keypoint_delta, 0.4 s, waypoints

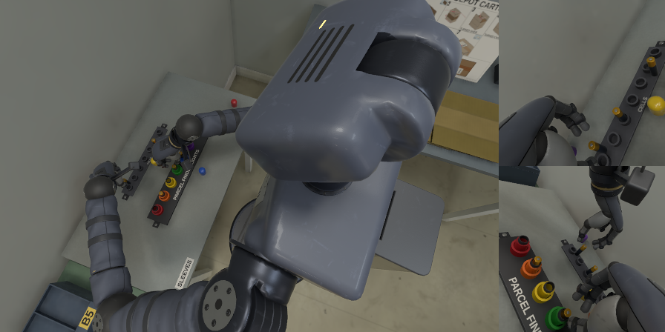R -268 818 307, -1 100 0, -99 0 -16, 16, tips 15 30 125, 24 66 128, 6 55 122, -10 40 66, -22 39 59. L -445 840 255, 0 100 0, 63 0 -78, 35, tips 15 -21 124, 24 -72 125, 7 -72 126, -10 -40 66, -21 -39 60. Base. Camera 1777, 0 94 34, 100 0 0

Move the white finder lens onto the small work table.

R500500501554500507448500490t500458498i492539496m500488455r500500500l500500500 L500500500498500503503500496t500500500i500500500r500500500l500500500 B500500500
